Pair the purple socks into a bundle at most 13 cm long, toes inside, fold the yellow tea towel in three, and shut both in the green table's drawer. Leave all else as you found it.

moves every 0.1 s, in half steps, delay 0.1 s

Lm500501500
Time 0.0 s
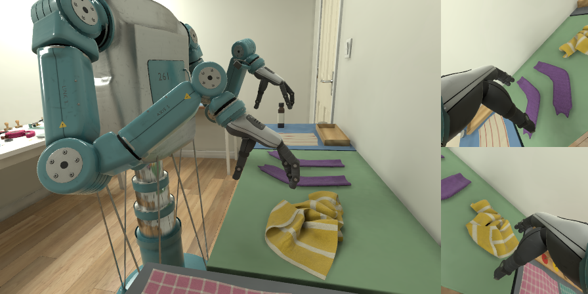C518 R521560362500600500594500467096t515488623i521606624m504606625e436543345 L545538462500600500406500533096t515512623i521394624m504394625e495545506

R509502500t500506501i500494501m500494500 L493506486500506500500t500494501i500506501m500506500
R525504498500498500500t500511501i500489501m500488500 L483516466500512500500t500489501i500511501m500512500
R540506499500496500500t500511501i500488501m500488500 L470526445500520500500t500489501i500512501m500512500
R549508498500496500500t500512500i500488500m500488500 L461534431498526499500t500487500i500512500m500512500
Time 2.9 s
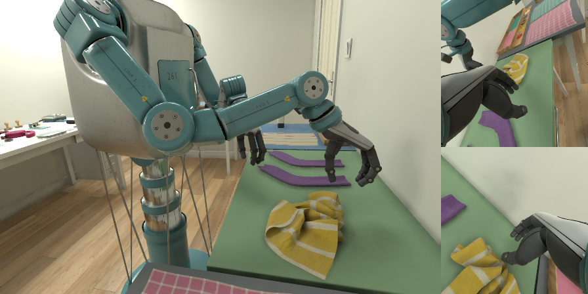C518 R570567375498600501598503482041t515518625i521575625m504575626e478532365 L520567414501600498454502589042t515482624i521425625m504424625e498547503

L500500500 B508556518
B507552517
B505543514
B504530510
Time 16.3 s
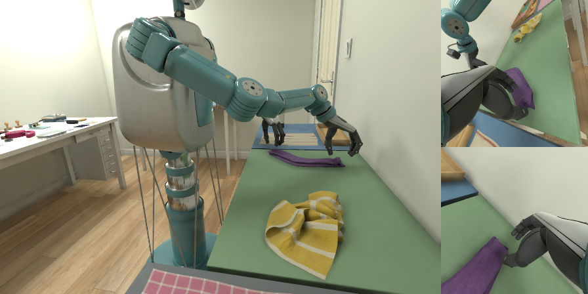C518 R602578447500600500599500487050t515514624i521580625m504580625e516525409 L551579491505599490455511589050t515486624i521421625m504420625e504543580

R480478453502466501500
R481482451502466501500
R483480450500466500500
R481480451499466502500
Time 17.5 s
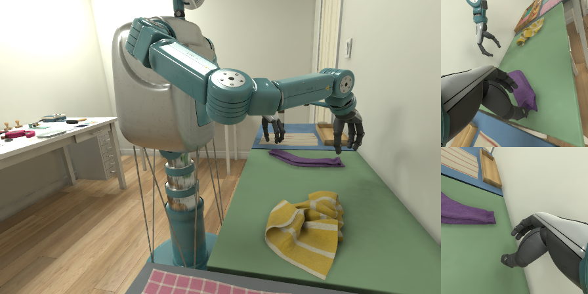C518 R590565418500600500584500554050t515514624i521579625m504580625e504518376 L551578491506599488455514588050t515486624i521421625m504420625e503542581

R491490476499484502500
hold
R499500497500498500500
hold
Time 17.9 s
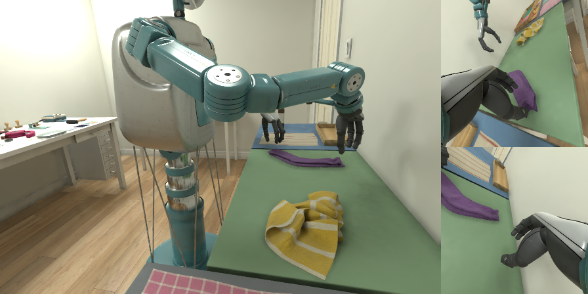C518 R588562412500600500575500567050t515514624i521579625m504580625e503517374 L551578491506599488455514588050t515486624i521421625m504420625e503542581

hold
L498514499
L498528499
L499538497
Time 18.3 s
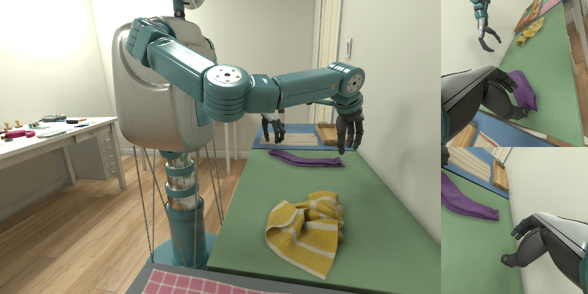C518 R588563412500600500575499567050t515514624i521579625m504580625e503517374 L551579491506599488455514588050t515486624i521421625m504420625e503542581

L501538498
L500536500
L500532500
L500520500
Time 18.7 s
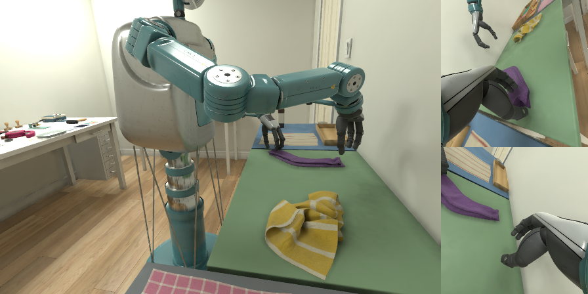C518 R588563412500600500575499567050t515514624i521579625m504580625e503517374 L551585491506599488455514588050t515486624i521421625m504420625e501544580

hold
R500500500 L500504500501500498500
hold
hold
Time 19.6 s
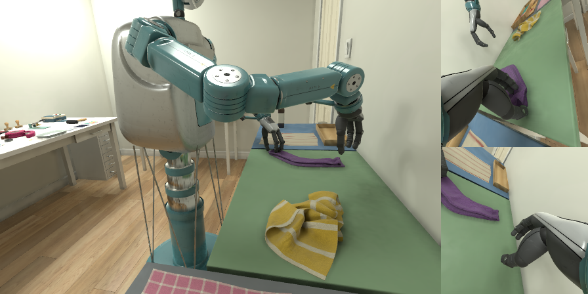C518 R588562412500600500575499567050t515514624i521579625m504580625e503517374 L551588491507599488455514588045t515484624i521425625m504425625e500544579

L502506496496500498500t500495500i500505500m500505500
L502508496496500498500i500505500m500505500
L502508496495500497500t500495500i500505500m500505500
L502508496t500495500i500505500m500505500
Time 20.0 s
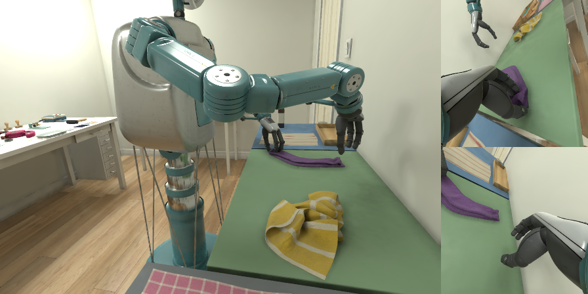C518 R588562412500600500575499567050t515514624i521579625m504580625e503517374 L551588490508599486455516588037t515482624i521430625m504430625e500544579

L502508496496500500500t500495500i500505500m500505500
L502508496496500500500t500495500i500505500m500505500
L502508496496500498500t500494500i500505500m500505500
L500506496496500498500i500505500m500505500
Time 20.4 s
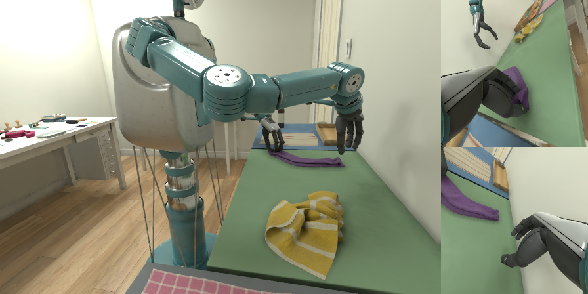C518 R588562412500600500575499567050t515514624i521579625m504580625e503517374 L552588489508598484455518588028t515479624i521436625m504436625e500544579

L501506494495500497500t500494500i500505500m500505500
Lt500494500i500505500m500505500
L502506496496500498500t500494500i500506500m500505500
L502506496496500498500t500494500i500506500m500505500
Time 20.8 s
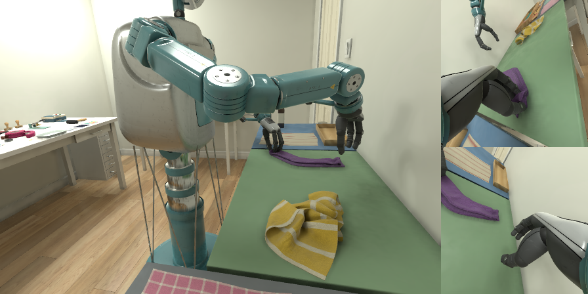C518 R588562412500600500575499567050t515514624i521579625m504580625e503517374 L552588488510598482456521587017t515474625i521442626m504442625e499545579

L502506496496500498500t500494500i500506500m500505500
L502506496496500498500t500494500i500506500m500505500
L502506496496500498500t500494500i500506499m500506500
L503506495496500498500t500494500i500506499m500506500
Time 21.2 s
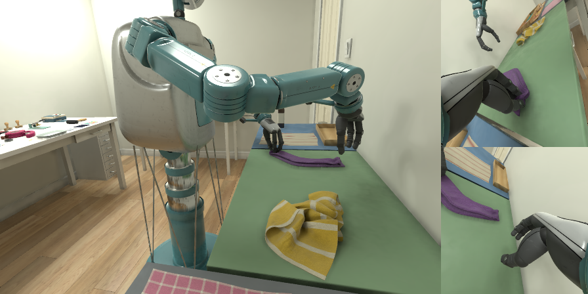C518 R588562412500600500575499567050t515514624i521579625m504580625e503517374 L552588488511597480456523587006t515468625i521447626m504447626e499545579

Lt500494500
hold
Lt501491497i499507498m500503498
Lt501485495i498512496m501506497
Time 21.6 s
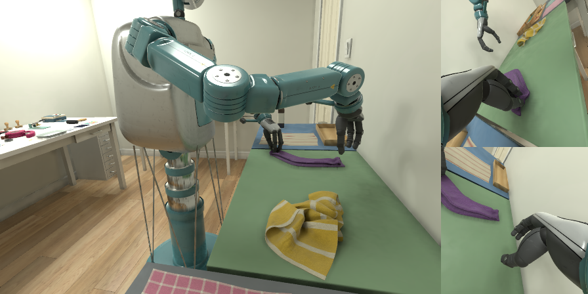C518 R588562412500600500575499567050t515514624i521579625m504580625e503517374 L553588487511597478456525586000t515465625i522449626m504452626e499545579

Lt502480493i498515494m501507496
Lt502480493
Li497514494
hold
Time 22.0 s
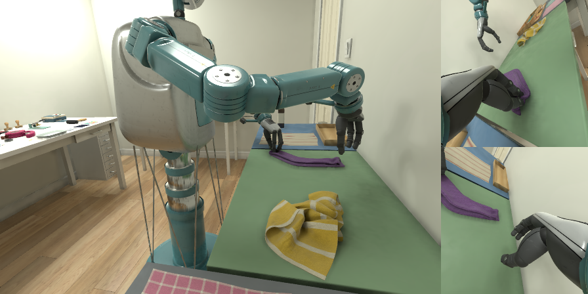C518 R588562412500600500575499567050t515514624i521579625m504580625e503517374 L553588487512597478456525586000t516465625i525452625m504454625e499545579

hold
L504484495
L509466489
L514448480
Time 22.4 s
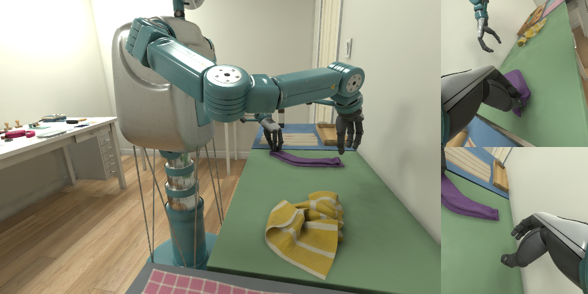C518 R588563412500600500575499567050t515514624i521579625m504580625e503517374 L553586486511597478456525586000t514465625i519451625m504455625e499545579

L516442474504498502500
L526448463512496508500
L533462453519494511500
L536480446523492513500
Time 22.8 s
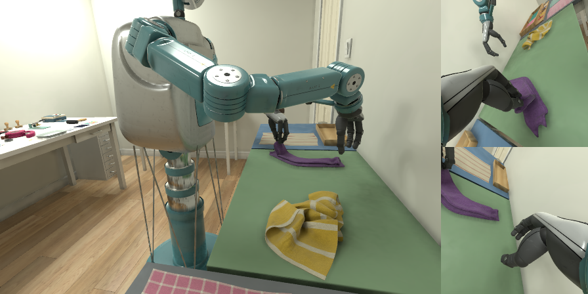C518 R588562412500600500575499567050t515514624i521579625m504580625e503517374 L557576480508598484454518587000t514465625i519451625m504455625e506546573

L539492443525490514500
L539506443519490511500
L539518443511490505500
L536530446505490503500
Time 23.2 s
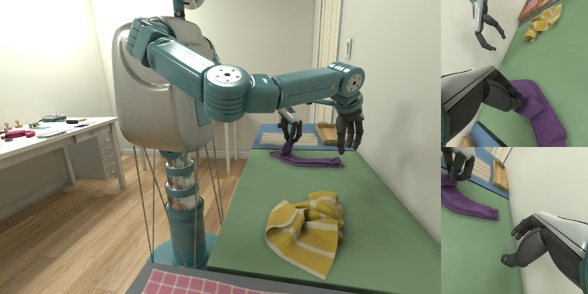C518 R588562412500600500575500567050t515514624i521579625m504580625e503517374 L565575469500600499447501585000t514465625i519451625m504455625e520547554

L533536452502490501500
L527536462
L518532475499496497500
L509518486
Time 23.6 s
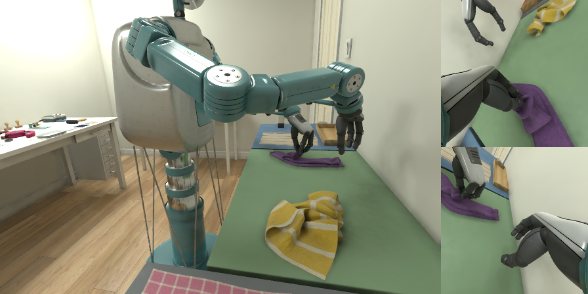C518 R588563412500600500575500567050t515514624i521579625m504580625e503517374 L572582460499600501442499582000t514465625i519451625m504455625e523547542

L502508496
hold
hold
hold
hold
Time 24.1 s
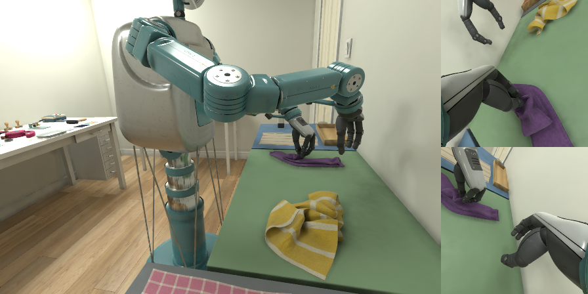C518 R588563412500600500575499567050t515514624i521579625m504580625e503517374 L572584459500600500442500581000t514465625i519451625m504455625e522548540

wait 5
L500498500
Lt502488496i501506498m500497500
Lt502505499i502487502m499483502
L502498501t501519500i502472501m500471503
L500496500t501522499i501472500m500470500
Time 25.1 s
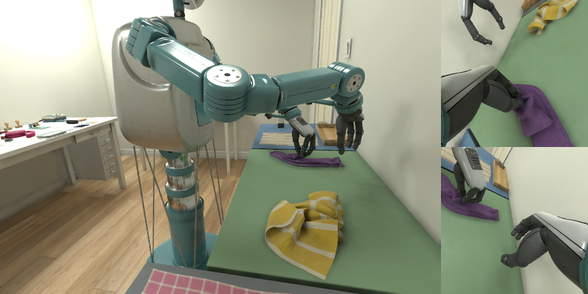C518 R588562412500600500575499567050t515514624i521579625m504580625e503517374 L572584459500600500442500581005t514466624i520447626m504446626e522548540

L500492500t500518500i500479499m500481499
L498476504t500508499i500490498m500491498
L493460510498502499500t500502500
L477460536496506498500
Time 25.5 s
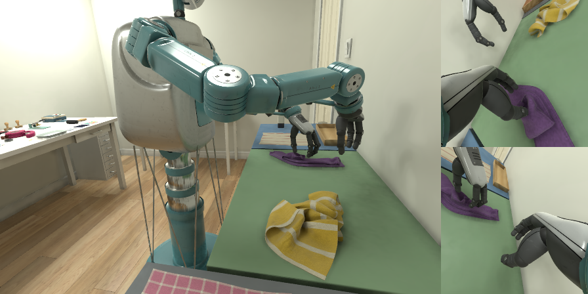C518 R588563412500600500575499567050t515514624i521579625m504580625e503517374 L572580460500600500442500581050t515486624i521421626m504421625e523547540

L458472562493508497500
L446490579491510496500
L444502582491512496500
L444508582491512496500
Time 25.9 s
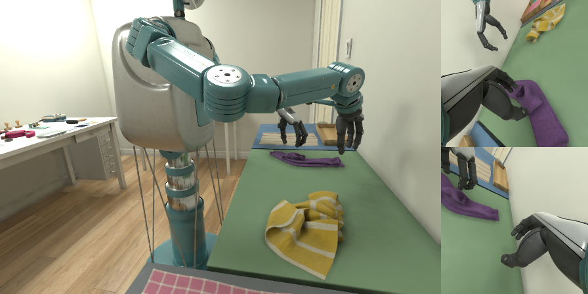C518 R588562412500600500575499567050t515514624i521579625m504580625e503517374 L565575470503600495446506584051t515486624i521421625m504420625e518548554

L446510579491512496500
L455508565493510497500
L467506548495508497500
L482504525
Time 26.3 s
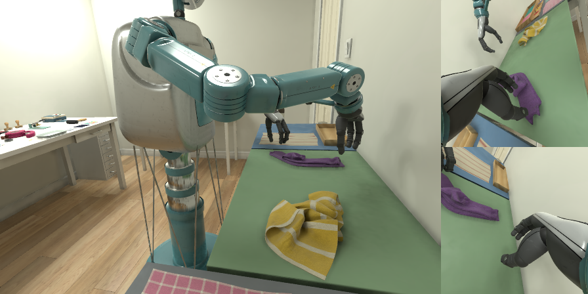C518 R588562412500600500575499567050t515514624i521579625m504580625e503517374 L553577487506599488454514588051t515486624i521421625m504420625e507545575

L494502508
hold
hold
hold
L503516499504500502500
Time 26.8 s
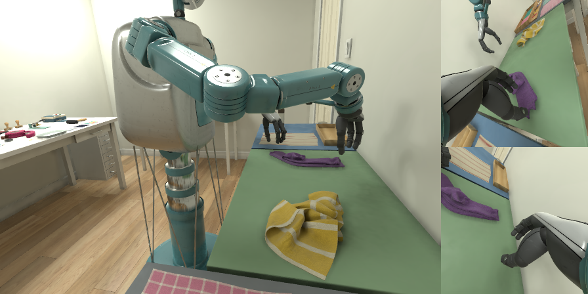C518 R588563412500600500575499567050t515514624i521579625m504580625e503517374 L551577489506599487455514588051t515486624i521421625m504420625e504543579

L503534497507500503500
L504542495509500504500
L503540495509500504500
L503538497509500504500
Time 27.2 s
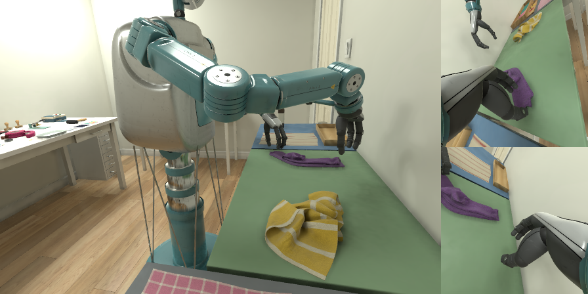C518 R588563412500600500575499567050t515514624i521579625m504580625e503517374 L552583489504600491455510589051t515486624i521421625m504420625e505544577

L503536497509500504500
L503522499
hold
Lt500499500
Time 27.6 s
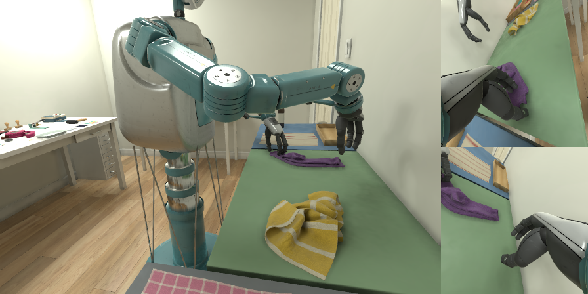C518 R588562412500600500575499567050t515514624i521579625m504580625e503517374 L553589488501600497455503589051t515487624i521421625m504420625e506546573

hold
Lt500499500
L498504499t500494500i500505500m500505500
L499506497t500495500
L500506496i500505500
L502506496t500495500i500505500m500504500
L502506496i500505500m500504500
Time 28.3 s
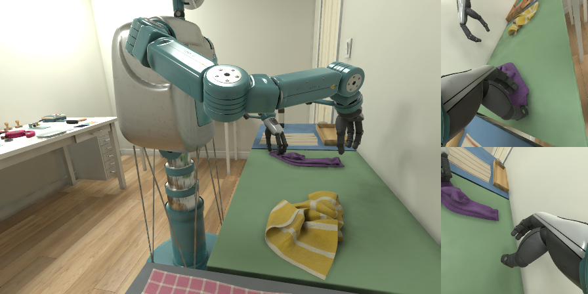C518 R588562412500600500575499567050t515514624i521579625m504580625e503517374 L553589488501600497455503589046t515486624i521425625m504425625e506546573

L502506496t500495500i500505500m500504500
L502506496498500499500t500494500i500505500m500504500
L502506496i500505500m500504500
L502506496t500494500i500505500m500504500
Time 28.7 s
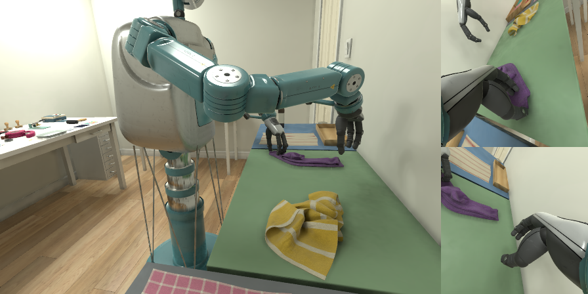C518 R588562412500600500575499567050t515514624i521579625m504580625e503517374 L553589487501600497455503589041t515485624i521430625m504429625e507546572

L502508496498500499500t500494500i500505500m500504500
L502508496t500493500i500505500m500504501
L502508496496500498500i500506500m500504501
L502506496t500492500i500506500m500505500
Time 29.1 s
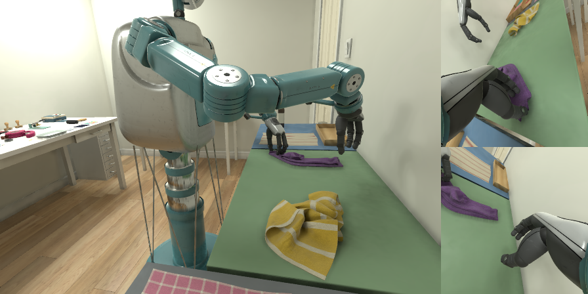C518 R588562412500600500575499567050t515514624i521579625m504580625e503517374 L554589486502600497455504589034t515484625i521436626m504434625e507547572

L502506496t500491500i500506500m500506500
L502508496t500491500i500506500m500506500
L502508496t500490499i500506500m500505500
L502506496t500490499i500507499m500506499
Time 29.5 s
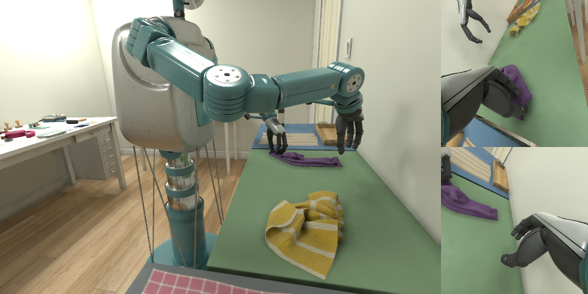C518 R588562412500600500575499567050t515514624i521579625m504580625e503517374 L554589486502600496455504589023t515480625i521443626m504441626e507547571

L503506495t501490499i500507499m500506499
L503506495496500498500t501491500i500506499m500505500
L500506496t500492499i500505499m500505500
L499506497t500492499m500505500
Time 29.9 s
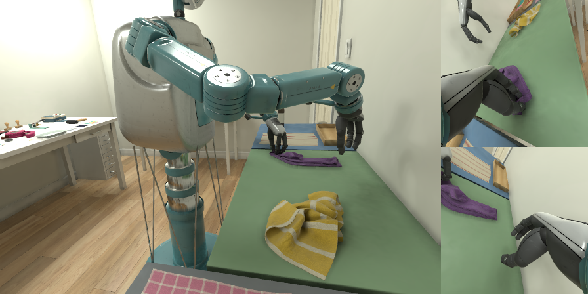C518 R588562412500600500575499567050t515514624i521579625m504580625e503517374 L554589485502600496455505589010t515473625i521449625m504447625e507547571

L501508498t500491499m500505500
hold
Lt501492500
Lt501495499
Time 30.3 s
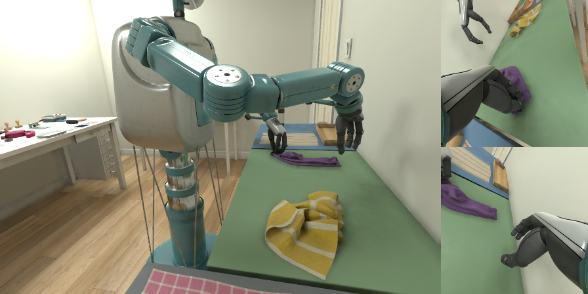C518 R588562412500600500575499567050t515514624i521579625m504580625e503517374 L554589484502600495455506589001t515468625i521452625m504452626e507547570

L500508500t501488497i499506498m500504498
Lt502481494i499511496m501506497
L501498498t502478492i498513494m501507496
L504482495
L507462490i496511495
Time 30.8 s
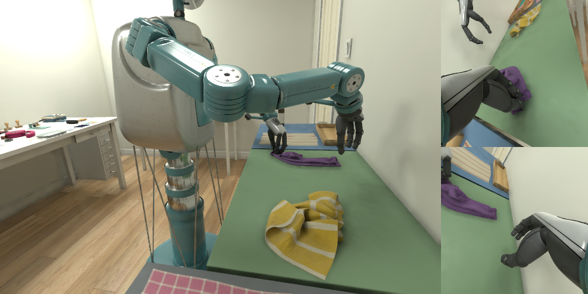C518 R588563412500600500575499567050t515514624i521579625m504580625e503517374 L555589484502600495455506589000t515468625i523453624m504453625e507547570

L513444482500498500500i495508496
L519436473502496501500
L527446460504494502500
L537462449505490503500i498512495
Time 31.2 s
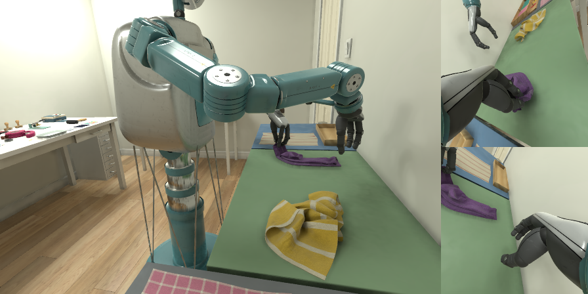C518 R588562412500600500575499567050t515514624i521579625m504580625e503517374 L557579481502600495454505588000t514467625i522453625m504455624e512547567

L543484440507486503500t503479493
L546504438505484503500
L545522441504486502500
L540532446500488500500
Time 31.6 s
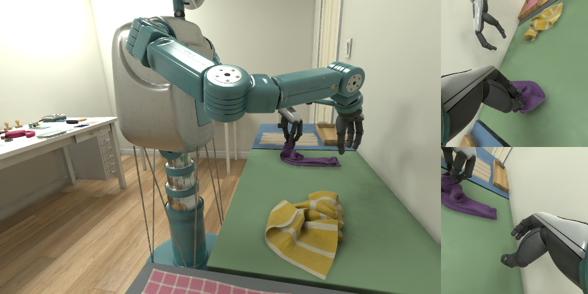C518 R588562412500600500575500567050t515514624i521579625m504580625e503517374 L566575469500600500446500584000t514467625i520452625m504455624e521547551

L531536457500490500500
L521536470
L511522485499498497500
L504508495499498497500
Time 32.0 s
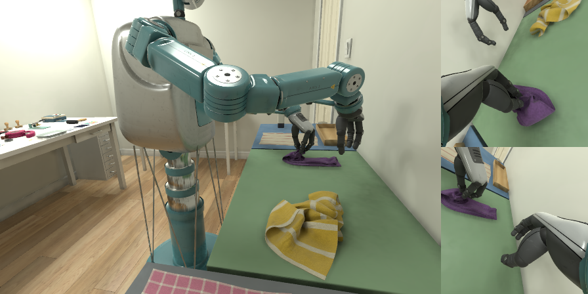C518 R588562412500600500575499567050t515514624i521579625m504580625e503517374 L572581460499600500440499580000t514466625i520452625m504455624e523547541

hold
hold
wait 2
Lt503483495i500508497m500501499
Lt502495498i501494501m500489501
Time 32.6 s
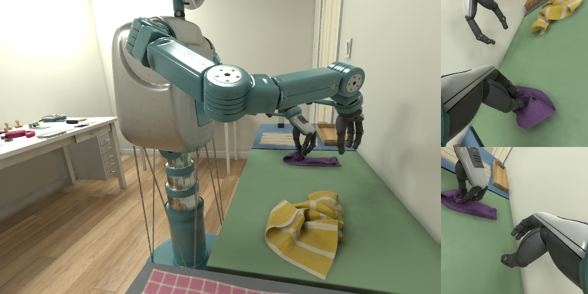C518 R588562412500600500575499567050t515514624i521579625m504580625e503517374 L573582459500600500440500580000t514466625i520452625m504455624e523547540

Lt502507500i501482501m500477503
Lt501510500i500479501m500481501
Lt501512500i500481498m500485499
Lt500506500i500490499m500494499
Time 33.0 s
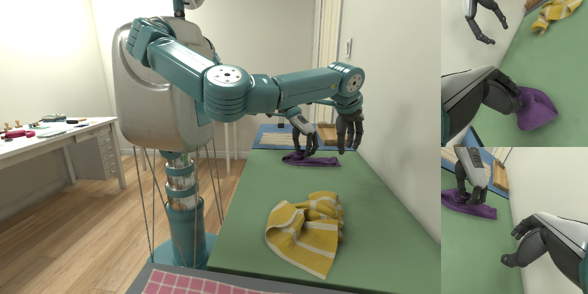C518 R588563412500600500575499567050t515514624i521579625m504580625e503517374 L573582459500600500440500580017t515470624i521439626m504436627e523547540

Li500497500
Lm500499500
Li500501500
hold
L501486503
L500464504
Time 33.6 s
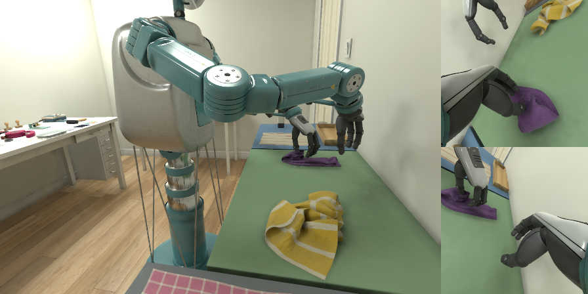C518 R588562412500600500575499567050t515514624i521579625m504580625e503517374 L573582459500600500440500580030t515476624i521430625m504430625e523547540

L501446518500504500500
L499438539500506500500
L499444564500510500500
L499458579500512500500
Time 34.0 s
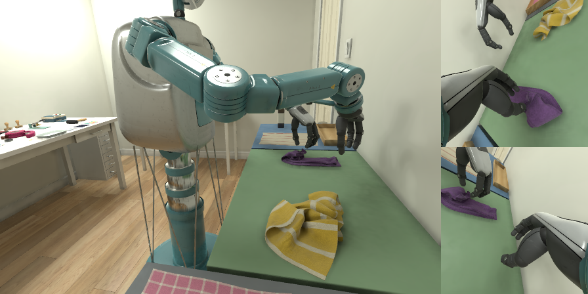C518 R588563412500600500575499567050t515514624i521579625m504580625e503517374 L573574462501600500441500581030t515476624i521431625m504430625e525545544

R504504511499506502500 L499472588501514503500
R508508526499516502500 L498476591501514503500
R513514539498524504500 L498476591500514500500
R513518548497530505500 L498474591500516500500
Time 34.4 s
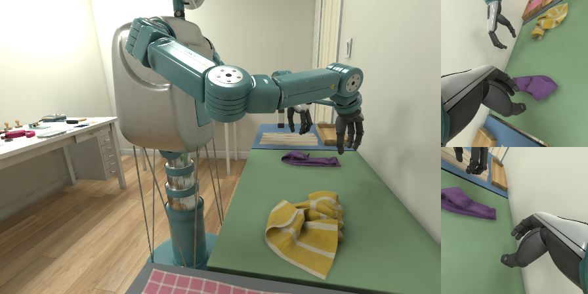C518 R589563414500600500578500563050t515514624i521579625m504580625e504517375 L573565481500600500449500586030t515476624i521431625m504430625e525542559

R516520551499534506500 L498476590501516503500
R517520554499536506500 L499476588501514503500
R517520554497538505500 L500480577500512500500
R517518554498538504500 L500482562500508500500
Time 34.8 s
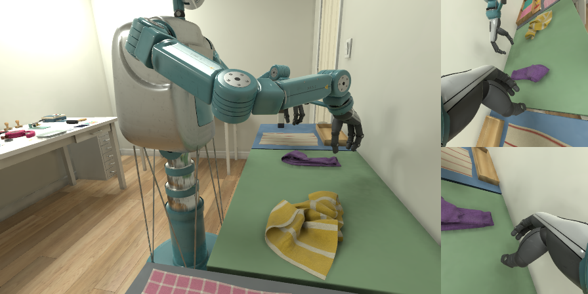C518 R592567424495600500590505543050t515514624i521579625m504580625e508520382 L572560500500600500459500591030t515476624i521431625m504430625e522535575

R515518553498536504500 L500490538500506500500
R515520553498536504500
R517520554498536504500 L499500502
R517522554499536506500 L500500500
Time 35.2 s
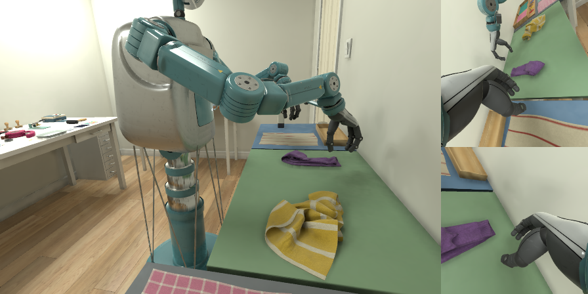C518 R595571436492600500598508517050t515514624i521579625m504580625e513522393 L572558509501600499464501593030t515476624i521430625m504430625e520532582

R517520554499536506500
R516518551497534505500
R514516546498530504500e523482565
R511514538499526502500e520476553
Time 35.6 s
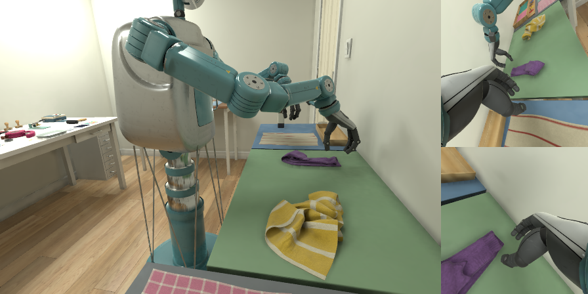C518 R598575446488599502599512494050t515514624i521579625m504580625e518521409 L572558509500600500463500593030t515476624i521430625m504430625e520532582

R507508523499516502500e514482533
Re505492513
hold
hold
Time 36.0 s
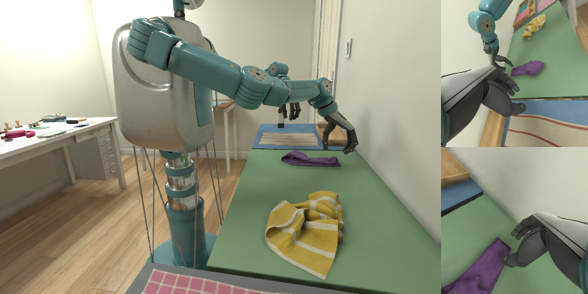C518 R600578452486599503597514479050t515514624i521579625m504580625e521518416 L572558509500600500463500593030t515476624i521430625m504430625e520532582

hold
R500516500
R500532500e501498507
R500540500e503494508
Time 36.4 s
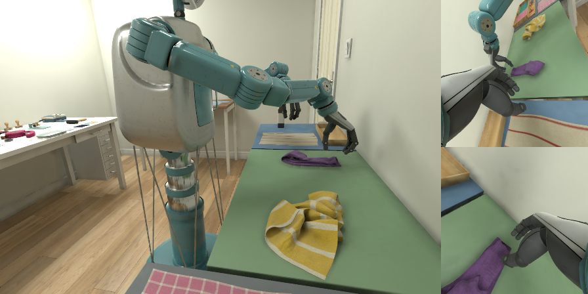C518 R600578452486599503597514479050t515514624i521579625m504580625e521518417 L572558509500600500463500593030t515476624i521430625m504430625e520532582

R500536500e504494511
R500538500e502498514
R500532500e501498516
R500520500
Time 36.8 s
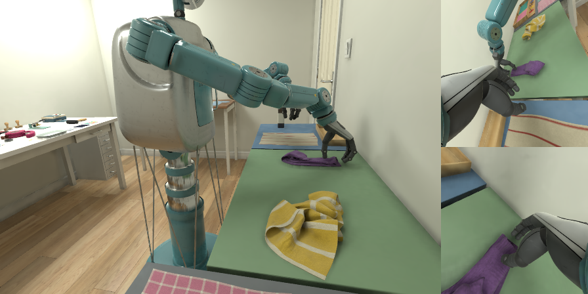C518 R600587452486599503597514479050t515514624i521579625m504580625e521517419 L572558509500600500463500593030t515476624i521431625m504430625e520532582

hold
R498506499500500500500i500501500
hold
Ri500502500
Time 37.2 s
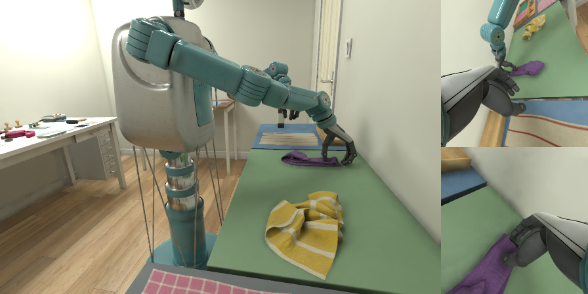C518 R600588452487599503597513479049t515514624i521578625m504579625e521517420 L572557509500600500463500593030t515476624i521431625m504430625e520532582

Rt500505500i500496500m500496500
R496506500500500504500
Rt500505500m500495500
R493508501500500504500t500504500i500496500m500495500
